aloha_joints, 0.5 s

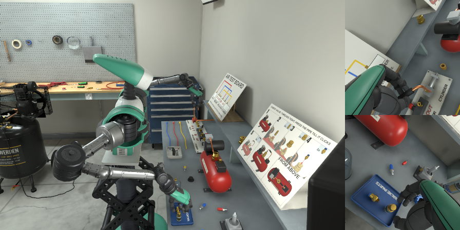R joints 91 127 -115 142 -120 42 -163, 258 -374 76, -11 1 -99, 99 11 -11, 28, tips 15 25 124, 24 68 125, 6 68 125, -10 40 66, -21 39 59. L joints 84 91 -64 113 101 -68 -7, 443 351 301, 1 0 -100, -87 50 0, 8, tips 15 -35 124, 23 -58 125, 6 -58 125, -10 -43 56, -22 -42 51. Torso joints 299. Base. Camera 184 -1119 818, 6 93 -37, 100 -6 0
[1.472, 1.580, -1.117, 1.971, 1.757, -1.184, -0.126, 0.09, 0.015, -0.035, 0.124, 0.023, -0.058, 0.125, 0.006, -0.058, 0.125, -0.010, -0.043, 0.056, -0.022, -0.042, 0.051, 1.584, 2.211, -2.015, 2.474, -2.088, 0.725, -2.843, 0.29, 0.015, 0.025, 0.124, 0.024, 0.068, 0.125, 0.006, 0.068, 0.125, -0.010, 0.040, 0.066, -0.021, 0.039, 0.059, 0.299, 0.000, 0.000, 0.000]

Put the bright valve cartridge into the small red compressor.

[1.471, 1.582, -1.119, 1.972, 1.757, -1.181, -0.127, 0.00, 0.017, -0.048, 0.120, 0.023, -0.051, 0.123, 0.005, -0.052, 0.123, -0.010, -0.043, 0.056, -0.022, -0.042, 0.051, 1.541, 2.273, -2.062, 2.497, -2.209, 0.563, -2.815, 0.29, 0.015, 0.025, 0.124, 0.024, 0.068, 0.125, 0.006, 0.068, 0.125, -0.010, 0.040, 0.066, -0.021, 0.039, 0.059, 0.300, 0.000, 0.000, 0.000]
